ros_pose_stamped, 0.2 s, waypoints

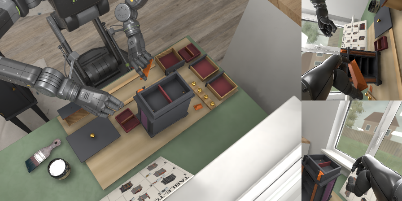R 619 -190 1088, 35 50 -79, 80 29 53, 8, tips 17 29 106, 19 60 107, 6 44 68, -10 41 60, -20 38 55. L 505 12 983, 63 30 -72, -62 75 -23, 70, tips 15 12 123, 15 -102 125, 6 -44 64, -10 -41 58, -21 -39 53. Base. Camera 967 -325 1887, -34 26 -90, 59 81 1
right_pose: {position: {x: 0.6191, y: -0.1897, z: 1.0876}, orientation: {x: 0.502, y: 0.803, z: 0.321, w: 0.017}}
right_gripper: {position: 0.0079}
right_thumb: {thumb_x: 0.0173, thumb_y: 0.0292, thumb_z: 0.1058}
right_index: {index_x: 0.0188, index_y: 0.0601, index_z: 0.1072}
right_middle: {middle_x: 0.0062, middle_y: 0.0442, middle_z: 0.0682}
right_ring: {ring_x: -0.0100, ring_y: 0.0413, ring_z: 0.0601}
right_little: {little_x: -0.0205, little_y: 0.0383, little_z: 0.0547}
left_pose: {position: {x: 0.5049, y: 0.0117, z: 0.9825}, orientation: {x: -0.350, y: 0.858, z: 0.020, w: 0.375}}
left_gripper: {position: 0.0700}
left_thumb: {thumb_x: 0.0151, thumb_y: 0.0116, thumb_z: 0.1229}
left_index: {index_x: 0.0147, index_y: -0.1024, index_z: 0.1245}
left_middle: {middle_x: 0.0062, middle_y: -0.0445, middle_z: 0.0642}
left_ring: {ring_x: -0.0102, ring_y: -0.0406, ring_z: 0.0583}
left_little: {little_x: -0.0208, little_y: -0.0387, little_z: 0.0532}
base: {forward: 0.0000, left: 0.0000, turn_left: 0.000}

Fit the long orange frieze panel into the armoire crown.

right_pose: {position: {x: 0.6193, y: -0.1894, z: 1.0876}, orientation: {x: 0.502, y: 0.803, z: 0.321, w: 0.017}}
right_gripper: {position: 0.0076}
right_thumb: {thumb_x: 0.0167, thumb_y: 0.0296, thumb_z: 0.1058}
right_index: {index_x: 0.0188, index_y: 0.0592, index_z: 0.1068}
right_middle: {middle_x: 0.0062, middle_y: 0.0442, middle_z: 0.0683}
right_ring: {ring_x: -0.0102, ring_y: 0.0413, ring_z: 0.0595}
right_little: {little_x: -0.0203, little_y: 0.0389, little_z: 0.0546}
left_pose: {position: {x: 0.5196, y: 0.0073, z: 1.0149}, orientation: {x: -0.272, y: 0.851, z: 0.022, w: 0.449}}
left_gripper: {position: 0.0548}
left_thumb: {thumb_x: 0.0151, thumb_y: 0.0032, thumb_z: 0.1250}
left_index: {index_x: 0.0147, index_y: -0.0943, index_z: 0.1266}
left_middle: {middle_x: 0.0062, middle_y: -0.0440, middle_z: 0.0644}
left_ring: {ring_x: -0.0105, ring_y: -0.0408, ring_z: 0.0581}
left_little: {little_x: -0.0203, little_y: -0.0392, little_z: 0.0532}
